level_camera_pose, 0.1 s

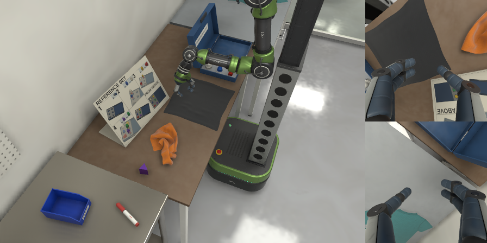R 399 1111 1910, -17 98 8, -95 -14 -27, 60, tips 0 -39 145, 12 38 146, -12 38 146. L 7 1191 1145, 14 99 3, -81 14 -56, 43, tips 0 31 146, 12 -29 146, -12 -29 146. Base. Camera 1363, -1 78 62, 100 1 0
R600778727483598508405486473060t500500500i500500500m500500500 L502798536514599503419514444043t500500500i500500500m500500500 B500500500

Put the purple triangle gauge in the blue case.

L492795519511599501427509432044t500499500
